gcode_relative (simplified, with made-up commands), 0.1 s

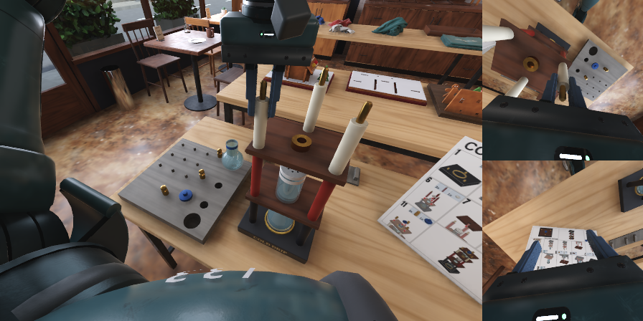R 338 -349 1104, -1 1 -100, 21 98 1, 88. L 371 136 1114, 1 0 -100, -33 95 0, 21. Base. Head 27 45. Camera 102 37 1274, 63 32 -70, 45 -89 0

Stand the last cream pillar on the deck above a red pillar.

T2 G91 G1 X0.0 Y0.0 Z0.0 A0.0 B0.0 C0.0 S36.1
